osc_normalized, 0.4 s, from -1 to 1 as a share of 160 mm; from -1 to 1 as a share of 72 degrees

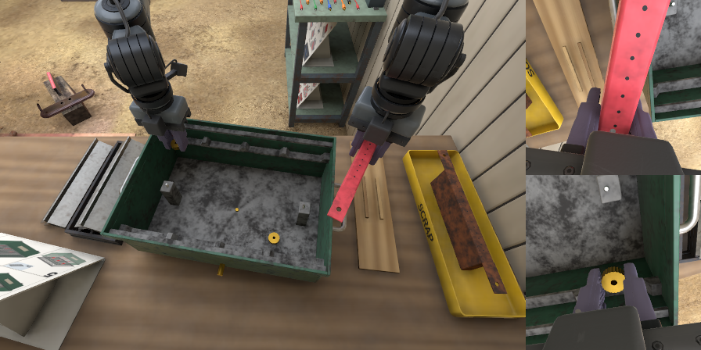R 209 -210 170, 0 0 -100, -8 -100 0, 24. L 246 185 231, 0 0 -100, -43 -91 0, 28. Base. Camera 558 24 640, -51 -6 -86, -9 100 -1

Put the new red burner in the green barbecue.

[0.000, 0.000, 0.000, 0.000, 0.000, 0.000, 1.00, 0.083, -0.378, 0.000, 0.001, -0.001, -0.228, 1.00, 0.000, 0.000, 0.000]
